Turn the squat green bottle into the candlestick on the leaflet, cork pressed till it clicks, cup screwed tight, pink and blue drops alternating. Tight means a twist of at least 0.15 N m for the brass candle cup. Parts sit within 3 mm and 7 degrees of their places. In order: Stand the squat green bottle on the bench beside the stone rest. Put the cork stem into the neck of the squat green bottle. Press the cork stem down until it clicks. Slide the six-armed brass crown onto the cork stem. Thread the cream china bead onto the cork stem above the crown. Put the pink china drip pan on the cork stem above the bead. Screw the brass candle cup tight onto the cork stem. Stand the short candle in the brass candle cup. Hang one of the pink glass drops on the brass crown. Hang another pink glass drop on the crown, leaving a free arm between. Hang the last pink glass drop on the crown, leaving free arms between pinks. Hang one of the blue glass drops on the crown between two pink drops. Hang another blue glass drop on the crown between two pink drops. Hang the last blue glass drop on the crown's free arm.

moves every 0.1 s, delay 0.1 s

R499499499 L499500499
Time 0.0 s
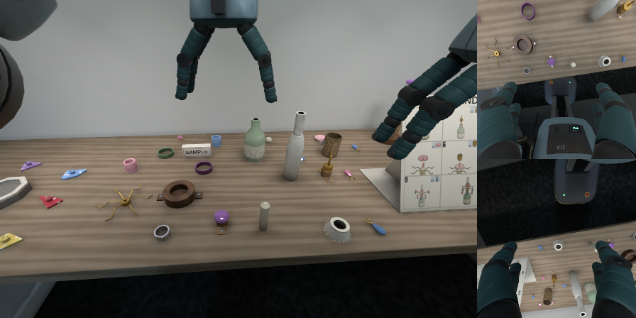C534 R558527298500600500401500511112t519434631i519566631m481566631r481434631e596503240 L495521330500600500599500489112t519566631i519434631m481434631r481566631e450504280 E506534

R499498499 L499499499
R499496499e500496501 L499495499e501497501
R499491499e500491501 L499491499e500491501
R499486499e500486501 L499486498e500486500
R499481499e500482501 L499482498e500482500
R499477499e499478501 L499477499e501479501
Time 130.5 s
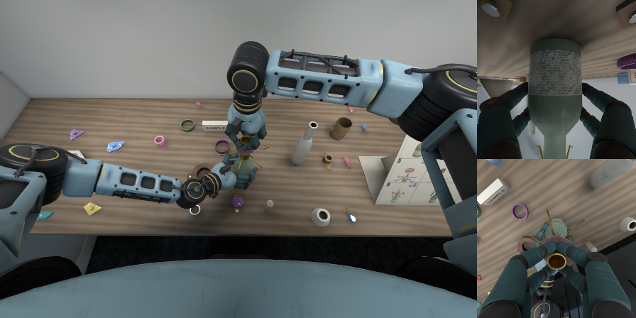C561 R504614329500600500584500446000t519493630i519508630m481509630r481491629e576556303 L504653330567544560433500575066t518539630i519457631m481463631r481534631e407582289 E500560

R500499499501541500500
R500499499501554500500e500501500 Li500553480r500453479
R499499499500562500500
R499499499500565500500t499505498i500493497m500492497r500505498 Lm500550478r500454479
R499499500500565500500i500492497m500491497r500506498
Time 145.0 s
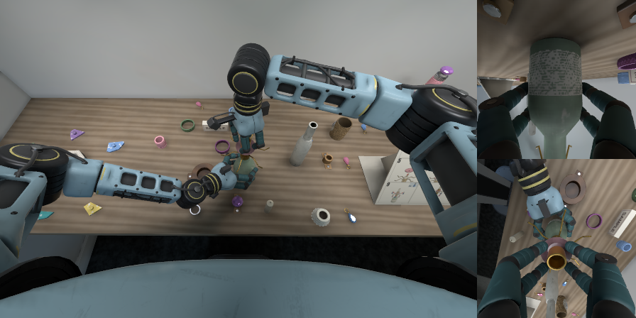C560 R504614329500600500461500592024t518480631i519520631m481520631r481480631e576563302 L505653330567544560433500575066t519539631i519457631m481463631r481534631e407582289 E500560

R500499500500435500500 Li501553480m501549478r501454479
R500499499500434500500 Li501553480m501549478r501454479
R500500499500434500500 Li501553480m501549478r501454479
R500500499500434500500 Li501553480m501549478r501454479
R499500499500435499500e499494501 Li501553480m501549478r501454479
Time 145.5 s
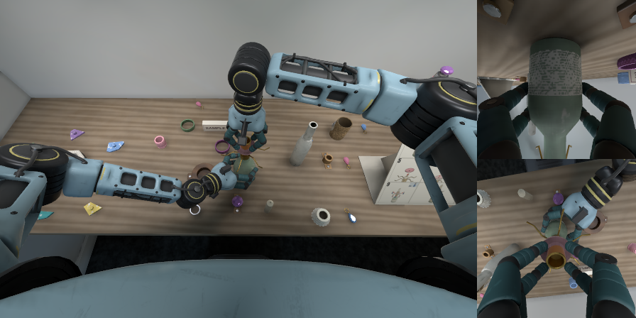C560 R504614329500600500401500515024t518480631i519520631m481520631r481480631e576561303 L505653330567544560433500575066t519539631i519457631m481463631r481534631e407582289 E500560

R499500499500435499500 Li501553480m501549478r501454479
R499499499500435500500 Li501553480m501549478r501454479
R500500499500434500500 Li501553480m501549478r501454479
R500500499500434500500 Li501553480m501549478r501454479
R500500499501434500500e500494501 Li501553480m501549478r501454479
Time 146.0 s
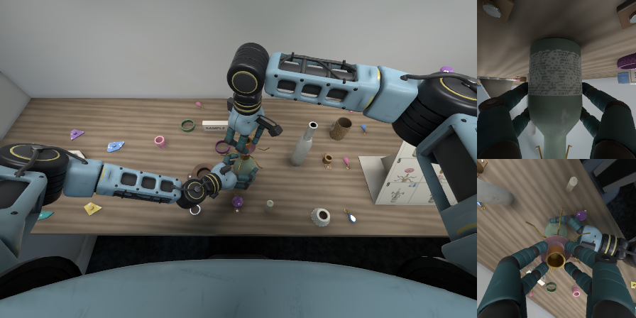C560 R504615329500600499444500417024t518480631i519520631m481520631r481480631e576559303 L505653330567544560433500575066t519539631i519457631m481463631r481534631e407582289 E500560

R500499499500435500500 Li501553480m501549478r501454479
R500499499500435500500 Li501553480m501549478r501454479
R500499499500435500500 Li501553480m501549478r501454479
R500500499500436500500 Li501553480m501549478r501454479
R500500499500446500500e501496500 Li501553480m501549478r501454479
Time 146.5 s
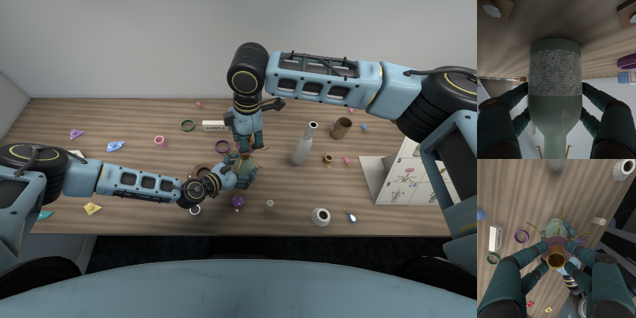C560 R504614329500600500541500409024t518480631i519520631m481520631r481480631e576557303 L505652330567544560433500575066t519539631i519457631m481463631r481534631e407582289 E500560

R500500499500458500500 Li501553480m501549478r501454479
R500499500500475500500 Li501553480m501549478r501454479
Li501553480m501549478r501454479
Li501553480m501549478r501454479
Rt500505500i500495500m500494500r500505500 Li501553480m501549478r501454479
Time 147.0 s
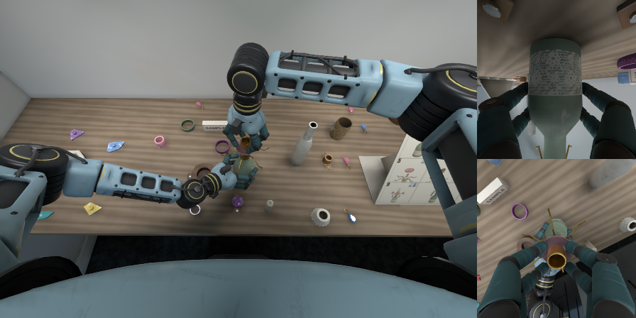C560 R504614329500600500585499447024t518480631i519520631m481520631r481480631e576556304 L505653330567544560433500575066t519539631i519457631m481463631r481534631e407582289 E500560

Li501553480m501549478r501454479
Rt500505500i500495500 Li501553480m501549478r501454479
Rt500505500i500495500m500494500r500505500 Li502553480m501549478r501454479
Rt500505500i500495500m500494500r500505500 Li502553480m501549478r502454479
Rt500505500i500495500 Li502553480m501549478r502454479
